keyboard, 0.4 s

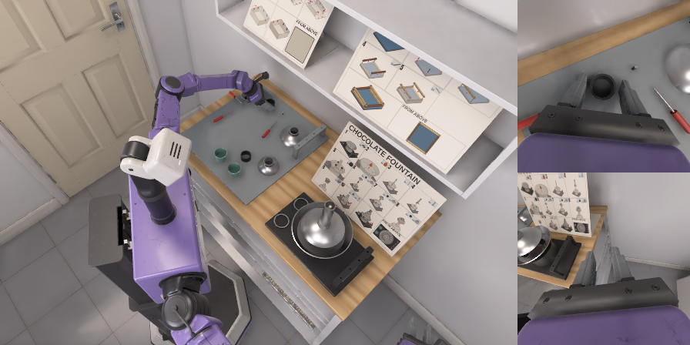R 430 1070 186, 40 53 75, 89 0 -46, 31. L 54 1295 1189, 65 75 9, 13 0 -99, 59. Base. Camera 1325, 0 85 53, 100 0 0

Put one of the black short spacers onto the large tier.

L> x53
